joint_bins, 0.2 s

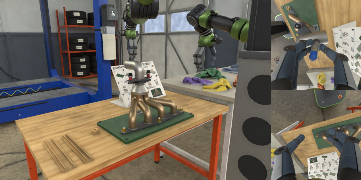R joints 3 -24 132 -42 -109 -96, 290 -301 321, 0 1 -100, 18 98 1, 62, tips 0 -40 145, 12 39 146, -12 39 147. L joints -32 40 60 -7 -66 -167, 648 -121 358, -9 4 -99, 93 -34 -10, 14, tips 0 16 145, 12 -15 146, -12 -14 147. Torso joints 829. Base. Camera -268 572 453, 76 -60 -25, -62 -79 -1

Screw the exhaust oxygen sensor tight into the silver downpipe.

128 128 128 128 128 128 126 128 128 128 128 128 128 128 128 128 128 128 128 128 128 128 40 128 135 129 128 122 129 128 122 129 128 128 128 128
